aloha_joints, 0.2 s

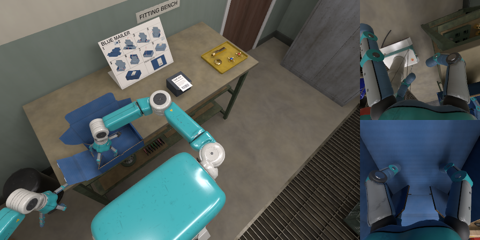R joints 98 21 -83 82 99 -69 -55, 444 65 863, -1 21 -98, -70 70 16, 98, tips 0 -56 123, 55 0 123, 0 56 122, -56 0 123. L joints 66 93 -63 134 -85 73 83, 349 329 878, 7 -10 -99, 89 45 2, 32, tips 0 24 111, 96 0 109, 0 -22 110, -95 0 110. Torso joints 355. Base. Camera -71 19 1820, 39 -35 -85, -63 -78 3
[1.147, 1.627, -1.091, 2.333, -1.491, 1.283, 1.453, 0.26, 0.000, 0.024, 0.111, 0.096, 0.000, 0.109, 0.000, -0.022, 0.110, -0.095, 0.000, 0.110, 1.706, 0.371, -1.451, 1.435, 1.730, -1.199, -0.967, 0.78, 0.000, -0.056, 0.123, 0.055, 0.000, 0.123, 0.000, 0.056, 0.122, -0.056, 0.000, 0.123, 0.355, 0.000, 0.000, 0.000]

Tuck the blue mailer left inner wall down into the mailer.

[1.306, 1.504, -1.099, 2.244, -1.419, 1.492, 1.368, 0.28, 0.000, 0.024, 0.111, 0.097, 0.000, 0.109, 0.000, -0.025, 0.111, -0.099, 0.000, 0.107, 1.682, 0.380, -1.461, 1.456, 1.705, -1.162, -0.964, 0.79, 0.000, -0.056, 0.123, 0.066, 0.000, 0.122, 0.000, 0.056, 0.122, -0.056, 0.000, 0.123, 0.354, 0.000, 0.000, 0.000]
